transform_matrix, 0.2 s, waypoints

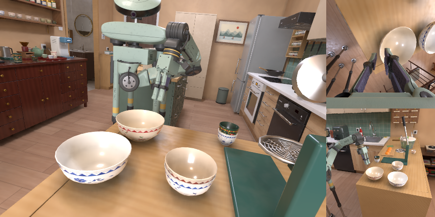R 518 251 1015, 30 -10 -95, 90 -32 31, 20. Camera 1152 391 1198, -92 -18 -34, -23 97 10
matrix: 0.330 0.895 0.299 0.518 0.944 -0.315 -0.097 0.251 0.007 0.315 -0.949 1.015; gripper: 0.020

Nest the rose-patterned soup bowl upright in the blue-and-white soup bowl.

matrix: 0.338 0.892 0.299 0.517 0.941 -0.320 -0.108 0.248 -0.001 0.318 -0.948 1.009
